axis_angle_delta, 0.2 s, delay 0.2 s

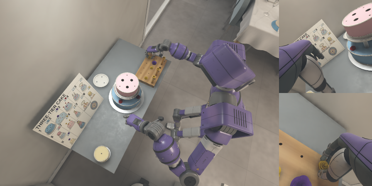R 469 -441 776, 0 0 -100, 97 -25 0, 22, tips 15 26 124, 24 63 125, 6 63 125, -10 40 65. L 476 221 973, 17 -6 -98, -92 35 -18, 70, tips 15 12 123, 15 -101 125, 6 -44 74, -10 -40 66. Base. Camera 455 477 1901, 2 -44 -90, -97 -22 8

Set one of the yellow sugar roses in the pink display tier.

right position: 0.9 2.9 6.3; rotation: -0.02 -0.04 1.00 2.3; gripper: 0.6; thumb: 0.1 1.3 -0.3; index: -0.1 -0.6 -0.2; middle: 0.0 -0.5 -0.2; ring: 0.0 0.0 -0.4
left position: 0.0 0.0 0.0; gripper: 7.0; thumb: 0.0 0.0 0.0; index: -0.1 -0.4 -0.2; middle: 0.0 0.0 0.0; ring: 0.0 0.0 0.0
